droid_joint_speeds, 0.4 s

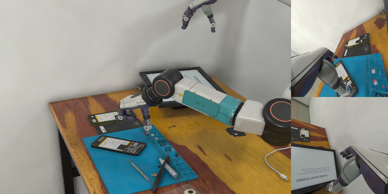R joints 118 24 -83 105 -106 94 -100, 540 13 274, 0 0 -100, 100 0 0, 93, tips 15 -10 122, 21 103 119, 4 105 123, -13 105 119, -28 101 98. L joints 35 64 -13 90 68 -56 -2, 610 463 67, 19 -3 -98, -97 14 -19, 62, tips 15 8 122, 15 -102 119, 6 -37 87, -9 -31 78, -19 -32 71. Torso joints 262. Camera 44 1599 692, 38 -84 -39, -91 -40 -2

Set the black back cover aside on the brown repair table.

[0.00, 0.00, 0.00, 0.00, 0.00, 0.00, 0.00, 0.00, 0.000, 0.000, 0.000, 0.000, 0.000, 0.000, 0.000, 0.000, 0.000, 0.000, 0.000, 0.000, 0.000, 0.000, 0.000, 0.78, -0.54, -0.39, -0.72, -0.12, -0.39, -0.24, 0.57, 0.000, -0.033, -0.013, 0.000, 0.033, -0.013, 0.000, 0.000, 0.000, 0.000, 0.000, 0.000, 0.000, 0.000, 0.000, 0.000]
